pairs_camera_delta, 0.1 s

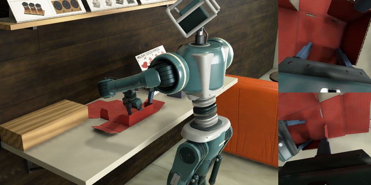R 65 50 2030, -18 93 31, 63 -13 76, 0. L -21 133 2003, 20 81 55, 77 21 -60, 80. Base. Camera 830, -1 -94 -34

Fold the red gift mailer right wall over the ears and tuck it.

R: position x=-13 y=-20 z=+5 rotation rx=+0.2 ry=+0.1 rz=+0.0 grip=+1 | L: position x=+1 y=+11 z=+1 rotation rx=-0.4 ry=+0.2 rz=+0.3 grip=+1 | base forward=+0 left=+0 turn_left=+0.0
